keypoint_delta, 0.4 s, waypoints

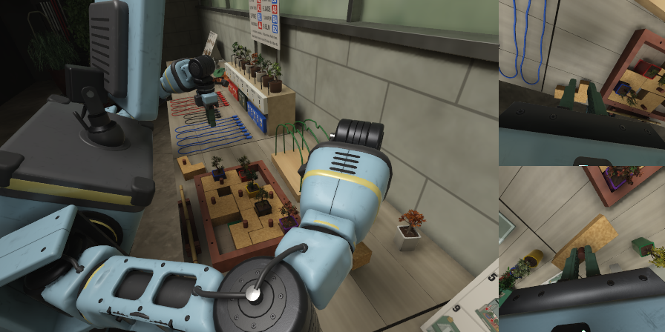R 166 433 384, -1 100 -2, 13 2 99, 13. L -180 410 931, 1 100 -2, 42 -2 -91, 23. Base. Camera 601, -4 56 83, 100 8 0

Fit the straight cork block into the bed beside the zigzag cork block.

R431440530500500513496500487 L500500500 B500500500
